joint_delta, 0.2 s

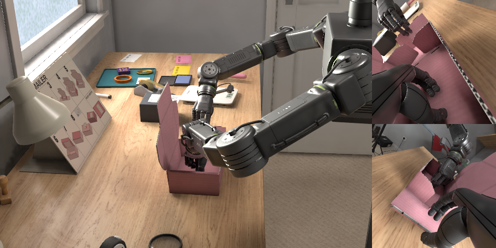R joints 56 55 -77 84 124 -56 -83, 484 -205 807, 1 21 -98, 3 98 21, 28, tips 12 19 104, 20 60 105, 5 60 105, -8 34 56, -18 33 50. L joints 63 32 -91 93 75 -45 -18, 465 28 766, -1 9 -100, -22 97 9, 28, tips 12 -19 104, 20 -60 105, 5 -59 105, -8 -34 56, -18 -33 50. Torso joints 700. Base. Camera 227 1391 1590, 18 -89 -43, -98 -19 -2

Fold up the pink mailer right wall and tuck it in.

R500499501495501497498499t500500500i500499500m501500500r500500499l501500500 L494490493482497498497515t500500500i503482501m500488503r500500499l500500500 T499 B500500500
